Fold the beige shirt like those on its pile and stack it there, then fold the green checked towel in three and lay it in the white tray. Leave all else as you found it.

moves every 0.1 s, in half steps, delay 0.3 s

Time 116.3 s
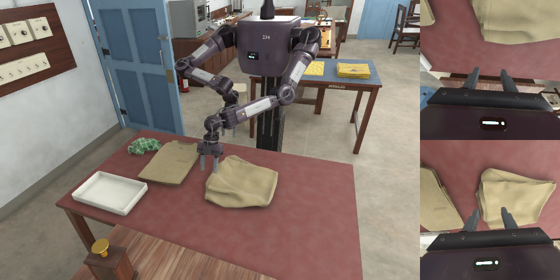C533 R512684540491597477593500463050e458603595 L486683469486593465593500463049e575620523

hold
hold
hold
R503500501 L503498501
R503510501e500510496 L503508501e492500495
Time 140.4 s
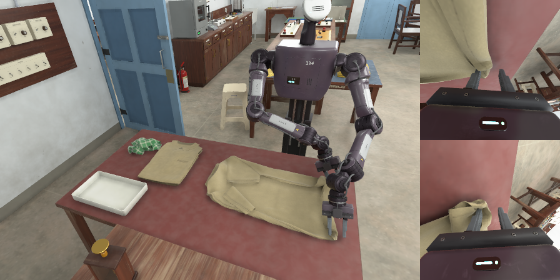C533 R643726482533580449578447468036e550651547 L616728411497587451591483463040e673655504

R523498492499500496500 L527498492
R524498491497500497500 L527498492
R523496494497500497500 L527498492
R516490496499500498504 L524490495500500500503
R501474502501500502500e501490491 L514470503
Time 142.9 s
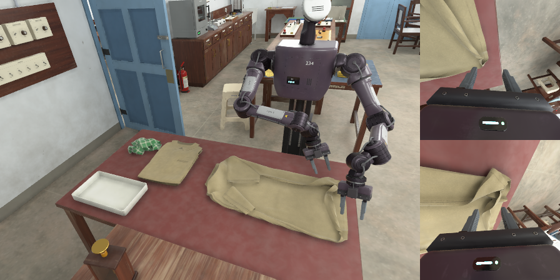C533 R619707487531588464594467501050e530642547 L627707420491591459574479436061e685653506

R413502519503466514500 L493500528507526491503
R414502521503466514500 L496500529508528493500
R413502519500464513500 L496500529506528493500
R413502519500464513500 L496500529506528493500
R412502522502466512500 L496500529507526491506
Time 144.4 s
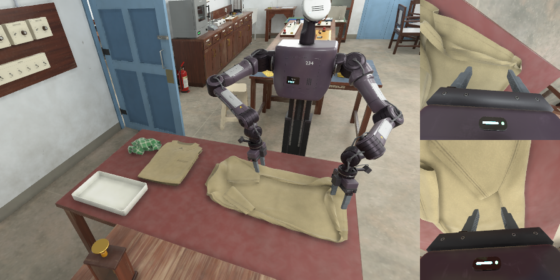C533 R545709501517598495554495584050e499618566 L623709441491599488500488401081e687641495

R411502518501464515500 L498500529505528492500e488468479
R413502517501466515500 L499500526508526493503e484470480
R413500517500466513500 L499500526508526493500e482472481
R419500517500468513500 L499500526508526493500e481474484
R451498512501480508500 L500498517505516496500e485484488
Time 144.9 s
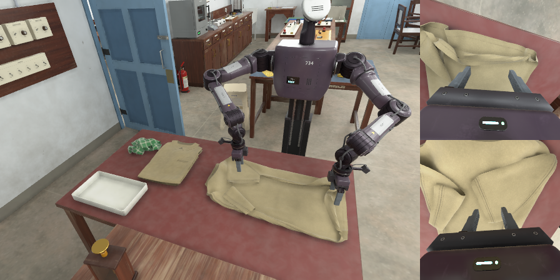C533 R518710506505600499519500598050e495612571 L622710449497600497472497404090e686632490

R484498504
hold
hold
hold
hold
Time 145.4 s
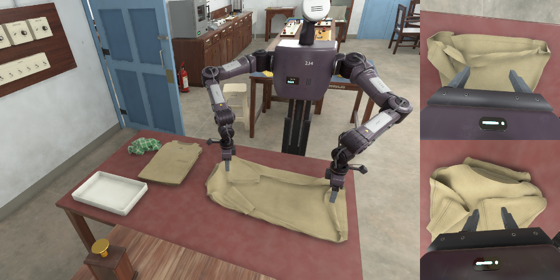C533 R509710507500600500507500600050e494610573 L622710452500600500462500407090e684628488

hold
hold
L503498501
hold
hold
hold
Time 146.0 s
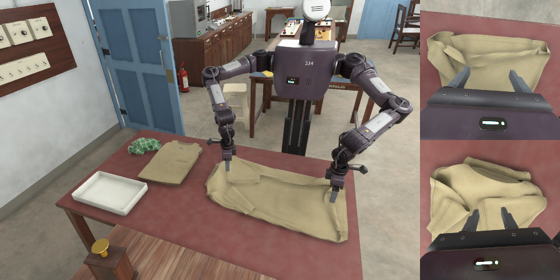C533 R509710507500600500507500600050e494610573 L622710452500600500462500407090e684628488

L502516506499492498496e491500499
L500534506499484498493e489500498
L500540506500482500500e488500496
L500540506498482501489e489502498
L500540506498482501500e487508500
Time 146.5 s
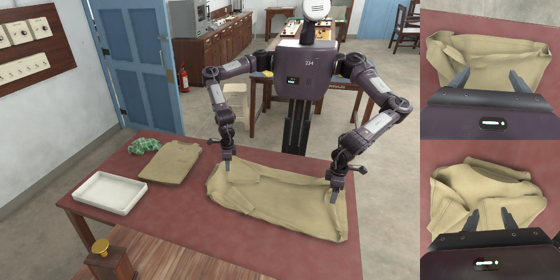C533 R509710507500600500507500600050e494610573 L622714452501600500468500405090e684628488

L500538506501484502500
L501530504501490502500
L501522502
L501520502
L501520502
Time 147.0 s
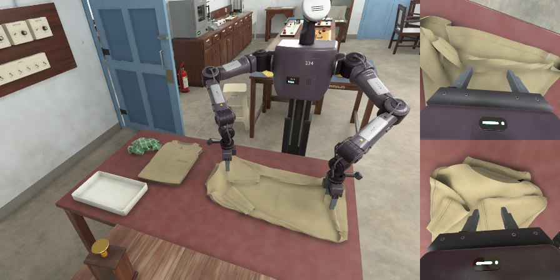C533 R509710507500600500507500600050e494610573 L622725453500600500482500402079e682630488

L501520502
L503518503
L511510500500502500500
L518502496500506500500
L523502494499508498500
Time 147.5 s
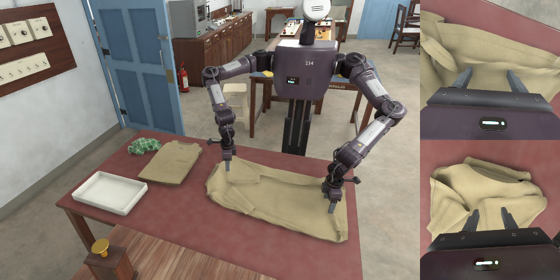C533 R509710507500600500507500600050e494610573 L622730453500600500482500402079e680632489

L525502493499506498500
L523502494500506500500
L523502494500508500500
L525502493499508498500
L525502493497506499500
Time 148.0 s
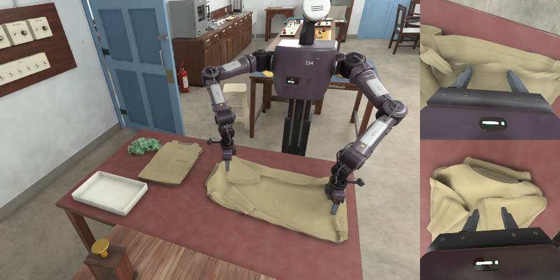C533 R509710507500600500507500600050e494610573 L626730451500600500477500403079e683632489

L526502495498506501500
L526502495500506500500
L525502493499506498500
L525502493499508498500
L523502494499508498500
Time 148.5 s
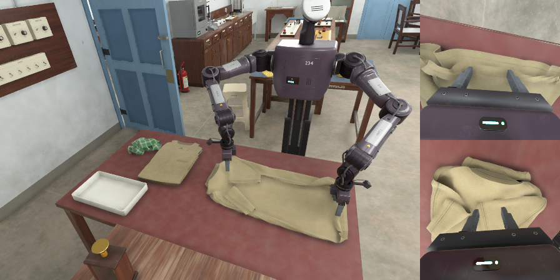C533 R509710507500600500507500600050e494610573 L631730449499600500471500404079e686630490

L525502493499508498500
L525502493498508501500
L525498493498506501500
L527482498
L525466506499502498495
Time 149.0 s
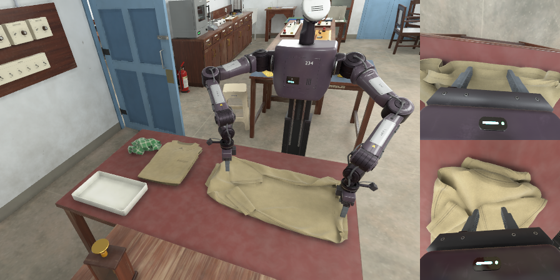C533 R509710507500600500507500600050e494610573 L636731447500600500464500407079e689629490

L514462520500500500497
L504466535500500500493
L500470540
L498470541500500500494
L498470541
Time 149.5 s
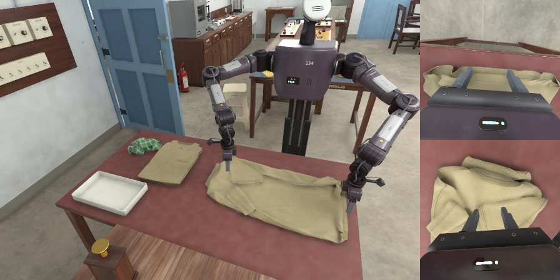C533 R509710507500600500507500600050e494610573 L641723452500600500462500407074e696626492

L498470541500500500490
L499470543
L498470541500500500496e511486502
L498470541e508482499
L497472539e508478497
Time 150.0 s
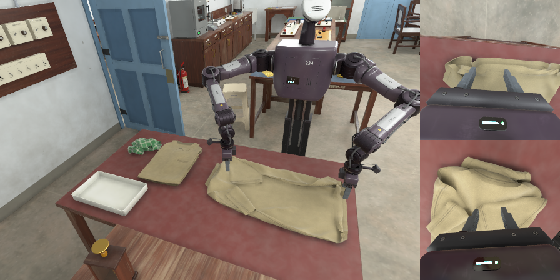C533 R509710507500600500507500600050e494610573 L640715462500600499462499407064e703623494

L498484524e500486496
L501494508
hold
hold
R503506503 L496506518500514500497
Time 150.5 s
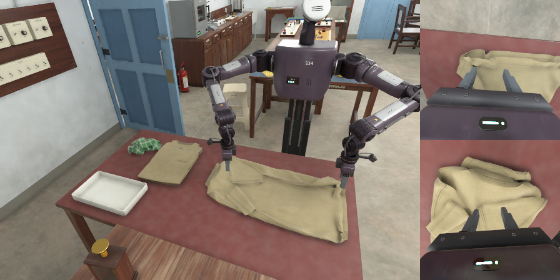C533 R509710507500600500507500600050e494610573 L640710469500600499462499407060e705619494

R506514504500498500500 L491514533498526501495
R508518504 L490518538499530503500
R508518504 L492518537499530503500
R508518504498498501500 L492518537498530501500
R508518504 L492518537498530501495
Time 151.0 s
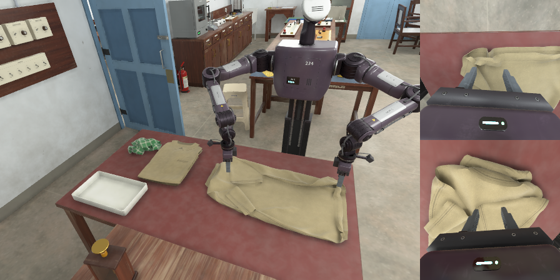C533 R510713507500600500507500600050e494611572 L638713475499600499446499416060e706620495

R508518504500498500500 L490518538499530503500
R508516504500498500497 L490516536499530503500
R509516501 L492518535499528503500
R507518502500498500500 L492518537498528501496
R507518502500498500497 L490516538496530501500
